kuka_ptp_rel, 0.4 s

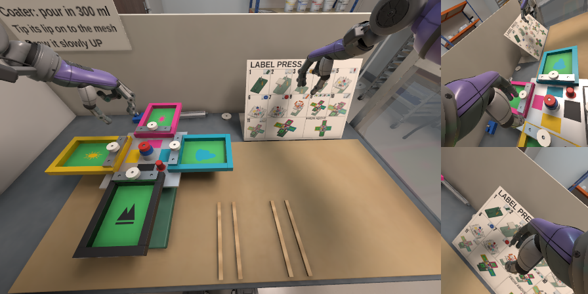R joints 142 59 -109 86 93 -55 14, 618 -304 229, 0 0 -100, 97 25 0, 39, tips 15 20 124, 24 73 125, 6 74 125, -10 40 66. L joints 133 71 -94 106 104 -61 -13, 509 254 220, 0 0 -100, -69 72 1, 43, tips 15 -17 124, 24 -76 126, 6 -76 125, -10 -40 66. Torso joints 388. Base. Head -3 50. Camera 177 -3 463, 65 -3 -76, -4 -100 0

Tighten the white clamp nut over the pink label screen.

R: PTP_REL {A1 -0.03, A2 -0.04, A3 0.00, A4 -0.08, A5 0.03, A6 0.01, A7 -0.04}
R: GRIP(39.3)
L: PTP_REL {A1 2.73, A2 7.46, A3 0.95, A4 10.93, A5 -16.76, A6 -5.15, A7 31.55}
